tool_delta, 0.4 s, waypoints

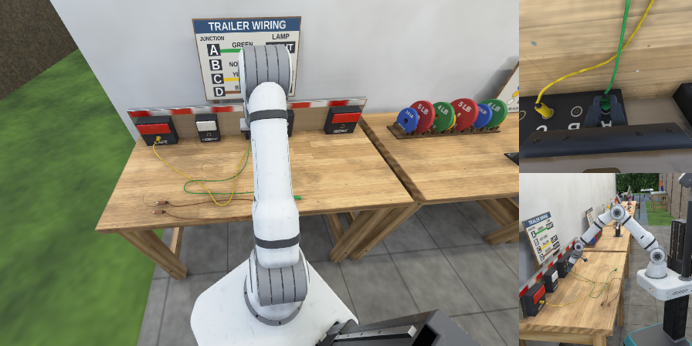R -32 598 776, -4 88 47, -100 0 -10, 13. Base. Head -37 49. Camera 656, 0 75 66, 100 0 0

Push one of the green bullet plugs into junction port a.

R486500508500500501487 B500500500
